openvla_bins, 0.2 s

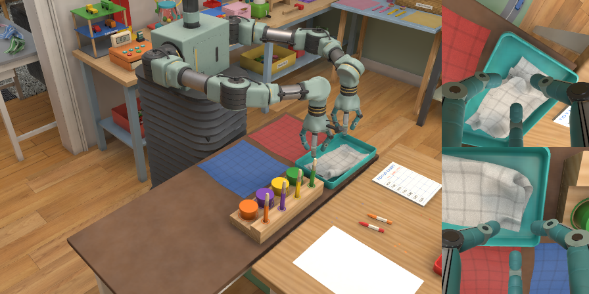R 337 9 1544, 7 84 53, -97 19 -17, 45, tips 0 -30 147, 26 15 147, -27 15 147. L 477 -73 1655, 7 84 54, 97 -19 17, 42, tips 0 30 147, 26 -13 146, -26 -13 146. Base. Camera 1009, -1 -81 -59

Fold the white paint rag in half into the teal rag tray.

127 122 125 127 129 127 80 128 128 128 128 128 128 128 128 128 127 123 125 126 130 126 79 128 128 128 128 128 128 128 128 128 128 128 128
